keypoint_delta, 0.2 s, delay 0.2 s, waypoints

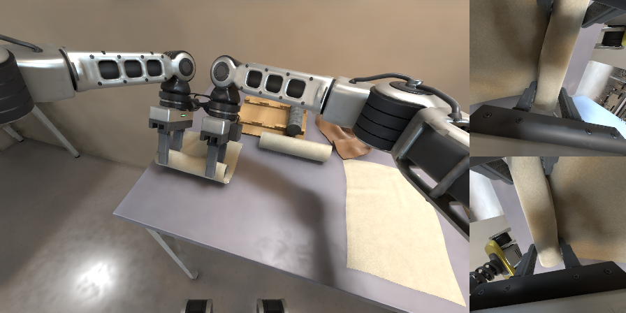R -47 363 281, -17 84 -51, 26 54 80, 43. L -161 363 319, -17 83 -52, -26 -55 -79, 43. Base. Head 0 49. Camera 398, 0 75 66, 100 0 0

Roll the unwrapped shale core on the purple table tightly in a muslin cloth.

R499503496501503504499497497 L498502495503505505501498499 B500500500
